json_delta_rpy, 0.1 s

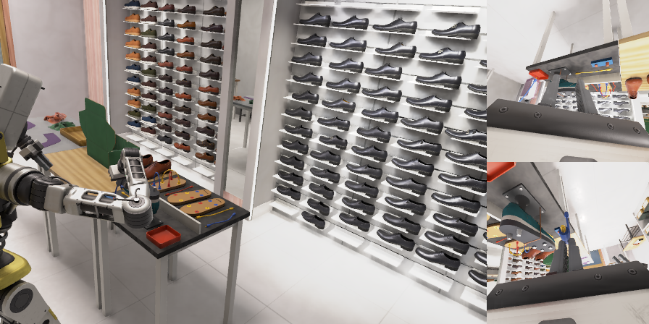R 395 -206 292, 31 54 -78, -87 50 0, 5. L 397 205 265, 31 -53 -79, 87 50 0, 29. Base. Camera -664 -1145 944, 87 33 -36, 39 -92 10

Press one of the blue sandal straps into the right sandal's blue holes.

{"right": {"grip": 0.00}, "base": {"forward": 0.2, "left": 0.0, "turn_left": -0.4}}
